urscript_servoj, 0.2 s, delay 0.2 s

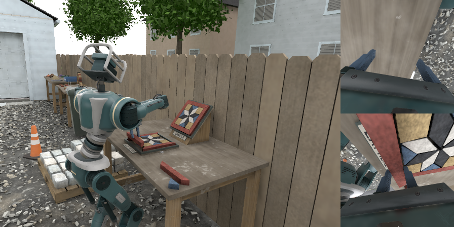R joints 96 -7 -106 95 -74 99 25, 297 21 88, -12 -45 -88, 97 -26 0, 34. L joints 105 74 -111 120 -89 82 -63, 377 323 102, 0 -1 -100, -95 30 0, 110. Torso joints 375. Base. Camera -683 -1189 623, 72 65 -23, 68 -74 3
servoj([1.6730, -0.1234, -1.8430, 1.6524, -1.2831, 1.7237, 0.4289]) # right
rq_move(177) # right
servoj([1.8385, 1.2856, -1.9441, 2.0881, -1.5568, 1.4299, -1.0936]) # left
rq_move(0) # left
set_torso([0.375])
set_base([0.000, 0.000, 0.0000])

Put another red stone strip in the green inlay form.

servoj([1.6613, -0.1205, -1.8600, 1.6572, -1.3032, 1.7102, 0.4325]) # right
rq_move(255) # right
servoj([1.8383, 1.2864, -1.9442, 2.0890, -1.5573, 1.4294, -1.0932]) # left
set_base([0.000, 0.000, -0.0002])
